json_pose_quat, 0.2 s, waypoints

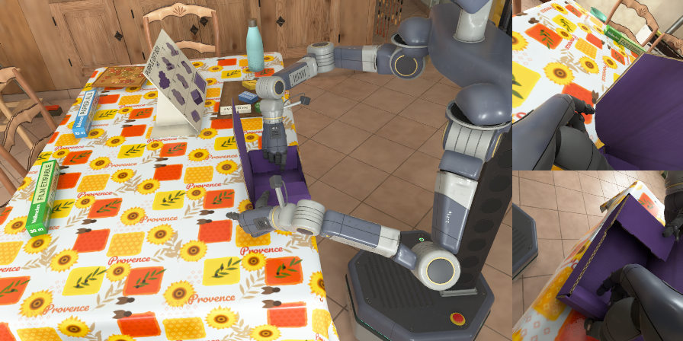R 495 -97 795, 1 -28 -96, -3 96 -28, 20, tips 15 29 124, 15 83 125, 6 44 74, -10 40 66, -22 39 60. L 600 132 818, 18 -90 -40, -92 -29 25, 75, tips 22 16 121, 15 -106 124, 6 -44 75, -10 -40 67, -21 -39 60. Base. Camera 536 952 1593, 3 -78 -62, -100 3 -8
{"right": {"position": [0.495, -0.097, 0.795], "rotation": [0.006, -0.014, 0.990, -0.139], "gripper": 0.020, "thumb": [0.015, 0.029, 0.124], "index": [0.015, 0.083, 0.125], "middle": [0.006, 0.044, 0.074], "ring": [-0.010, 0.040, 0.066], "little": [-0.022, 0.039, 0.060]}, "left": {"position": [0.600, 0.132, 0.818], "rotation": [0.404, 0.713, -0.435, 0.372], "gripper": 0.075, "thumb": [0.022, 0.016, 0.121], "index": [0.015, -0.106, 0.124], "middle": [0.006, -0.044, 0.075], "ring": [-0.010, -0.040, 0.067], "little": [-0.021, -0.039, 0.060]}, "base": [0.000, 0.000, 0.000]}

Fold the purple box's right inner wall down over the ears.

{"right": {"position": [0.495, -0.099, 0.797], "rotation": [0.000, -0.010, 0.991, -0.131], "gripper": 0.017, "thumb": [0.015, 0.031, 0.124], "index": [0.015, 0.081, 0.125], "middle": [0.006, 0.044, 0.075], "little": [-0.021, 0.039, 0.060]}, "left": {"position": [0.601, 0.134, 0.813], "rotation": [0.399, 0.714, -0.440, 0.370], "gripper": 0.060, "thumb": [0.013, 0.008, 0.123], "index": [0.016, -0.105, 0.125], "little": [-0.021, -0.039, 0.061]}}
